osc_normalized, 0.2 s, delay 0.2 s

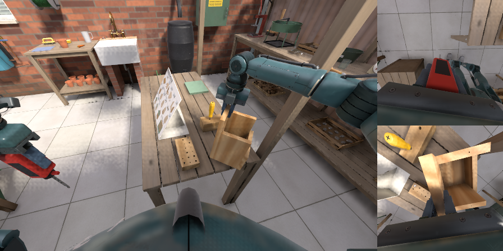R 565 -161 271, 3 4 -100, -44 -90 -4, 18. L 298 399 322, -1 -1 -100, 1 -100 1, 42. Base. Head 0 44. Camera 113 0 637, 72 0 -70, 0 -100 0

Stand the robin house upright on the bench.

[0.102, -0.013, -0.027, 0.008, 0.007, -0.350, 1.00, 0.000, 0.000, 0.000, 0.000, 0.000, 0.000, 0.42, 0.000, 0.000, 0.000, 0.000, 0.000]
